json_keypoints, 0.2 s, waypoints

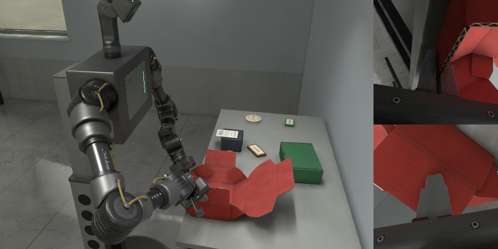R 419 -142 124, 28 64 -72, -67 -41 -62, 0. L 336 27 38, 53 -51 -68, 79 0 62, 3. Base. Camera 566 -1096 935, -19 87 -46, 98 21 -2
{"right": {"points": [385.1, -218.9, 209.6, 425.2, -138.1, 129.8, 411.9, -146.3, 117.3]}, "left": {"points": [271.7, 87.9, 119.4, 344.6, 27.3, 45.0, 326.7, 27.2, 31.0]}, "base": [0.0, 0.0, 0.000]}

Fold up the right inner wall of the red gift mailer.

{"right": {"points": [394.9, -165.8, 207.1, 428.4, -89.5, 120.1, 414.4, -98.6, 109.1]}, "left": {"points": [271.7, 87.1, 118.2, 343.3, 26.3, 42.9, 327.6, 26.3, 30.6]}, "base": [0.0, 0.0, -0.001]}
